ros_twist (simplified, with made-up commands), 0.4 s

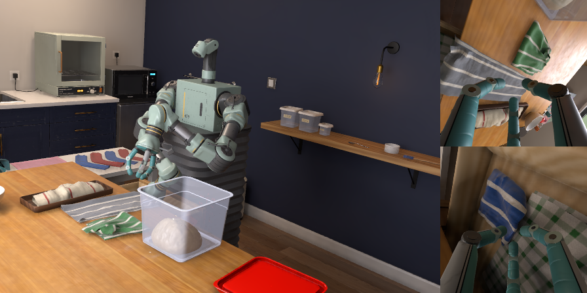R 406 51 804, 5 -61 -79, 3 79 -61, 27, tips 0 -22 147, 18 11 146, -18 10 146. L 599 253 1044, 47 10 -88, 42 85 32, 35, tips 0 25 147, 22 -13 147, -22 -13 147. Base. Camera 1530 1517 1579, -71 -66 -25, -70 71 9

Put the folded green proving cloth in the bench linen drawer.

right_twist: {linear: {x: 0.001, y: -0.001, z: 0.008}, angular: {x: 0.02, y: 0.00, z: 0.01}}
right_gripper: {position: 0.026}
right_thumb: {thumb_x: 0.000, thumb_y: 0.000, thumb_z: 0.000}
right_index: {index_x: 0.000, index_y: 0.000, index_z: 0.000}
right_middle: {middle_x: 0.000, middle_y: 0.000, middle_z: 0.000}
left_twist: {linear: {x: 0.001, y: 0.003, z: -0.004}, angular: {x: 0.00, y: 0.00, z: 0.00}}
left_gripper: {position: 0.035}
left_thumb: {thumb_x: 0.000, thumb_y: 0.000, thumb_z: 0.000}
left_index: {index_x: 0.000, index_y: 0.000, index_z: 0.000}
left_middle: {middle_x: 0.000, middle_y: 0.000, middle_z: 0.000}
cmd_vel: {linear: {x: 0.000, y: 0.000}, angular: {z: 0.000}}
